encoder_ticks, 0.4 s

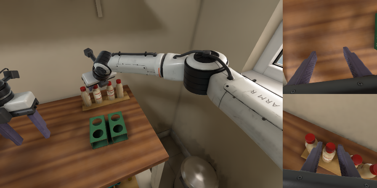R joints 93 4 -102 54 75 -45 37, 733 34 976, 63 27 -73, 39 -92 0, 40. L joints 103 45 -102 92 -81 87 -133, 501 246 968, 0 0 -100, 2 -100 0, 71. Torso joints 370. Base. Camera 152 -26 1351, 75 -24 -62, -31 -95 0
3102,2098,887,2662,2896,1537,2470,40,3215,2562,887,3097,1123,3034,533,71,370,0,0,2048

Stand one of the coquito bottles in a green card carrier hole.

3103,2098,889,2662,2897,1536,2469,0,3215,2562,887,3097,1123,3034,533,70,370,0,0,2048
